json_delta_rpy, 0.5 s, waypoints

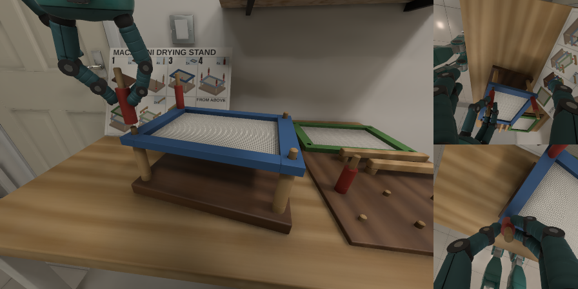R 426 181 194, 21 9 -97, 44 -90 2, 11, tips 0 -14 146, 12 15 147, -12 15 147. L 455 324 254, 2 -24 -97, 99 10 0, 126, tips 0 75 145, 12 -74 147, -12 -74 147. Base. Head 7 29. Camera 198 11 242, 87 10 -48, 12 -99 0

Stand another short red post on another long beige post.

{"right": {"position": {"x": 1.0, "y": 0.8, "z": -17.5}, "rotation": {"roll": -0.1, "pitch": -0.1, "yaw": 0.0}, "grip": 0.00, "thumb": {"thumb_x": 0.0, "thumb_y": 5.4, "thumb_z": -1.8}, "index": {"index_x": 0.0, "index_y": -4.2, "index_z": -1.2}, "middle": {"middle_x": 0.0, "middle_y": -4.5, "middle_z": -1.3}}, "left": {"position": {"x": 0.0, "y": -0.2, "z": 0.2}, "rotation": {"roll": 0.0, "pitch": -0.1, "yaw": 0.0}}, "base": {"forward": 0.1, "left": 0.0, "turn_left": 0.0}, "head": {"pan": -0.1, "tilt": -0.1}}
